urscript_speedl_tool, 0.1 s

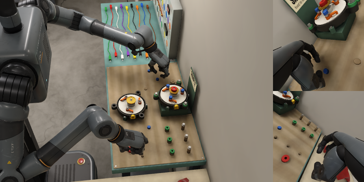R -4 1032 646, 0 100 0, 99 0 11, 12, tips 18 26 108, 26 66 109, 6 43 75, -13 40 66. L 120 1114 1129, 0 100 0, -88 0 48, 10, tips 17 -28 107, 26 -65 109, 6 -44 75, -13 -41 67. Base. Camera 1148, 1 74 67, 100 -1 0

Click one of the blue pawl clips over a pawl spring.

speedl(in_tool([0.000, 0.000, 0.000, 0.00, 0.00, 0.00]), a=5) # right
rq_move(223) # right
set_thumb([0.000, 0.000, 0.000]) # right
set_index([0.000, 0.000, 0.000]) # right
set_middle([0.000, 0.000, 0.000]) # right
set_ring([0.000, 0.000, 0.000]) # right
speedl(in_tool([0.015, 0.000, 0.086, 0.00, 0.00, 0.00]), a=5) # left
rq_move(226) # left
set_thumb([0.000, 0.000, 0.000]) # left
set_index([0.000, 0.000, 0.000]) # left
set_middle([0.000, 0.000, 0.000]) # left
set_ring([0.000, 0.000, 0.000]) # left
set_base([0.000, 0.000, 0.00])
